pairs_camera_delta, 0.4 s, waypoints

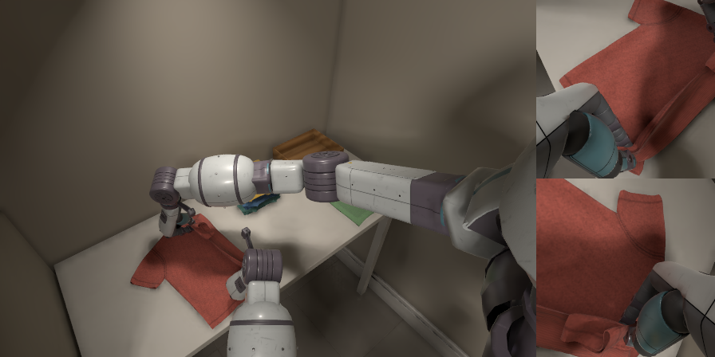R -262 164 1132, 41 22 88, -70 70 15, 0, tips 11 53 151, 27 59 154, 9 56 79. L -40 300 990, 34 18 92, 77 -62 -16, 0, tips 21 -45 154, 26 -63 155, 9 -56 79. Base. Camera 1701, -2 -73 -68

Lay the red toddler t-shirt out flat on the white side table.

R: position x=+0 y=+2 z=+0 rotation rx=+0.1 ry=-0.1 rz=+0.0 grip=+1 thumb thumb_x=+13 thumb_y=+20 thumb_z=-7 index index_x=+3 index_y=-22 index_z=-11 middle middle_x=+0 middle_y=+0 middle_z=+0 | L: position x=+1 y=-1 z=+2 thumb thumb_x=+4 thumb_y=-29 thumb_z=-11 index index_x=+5 index_y=+27 index_z=-12 middle middle_x=+0 middle_y=+0 middle_z=+0
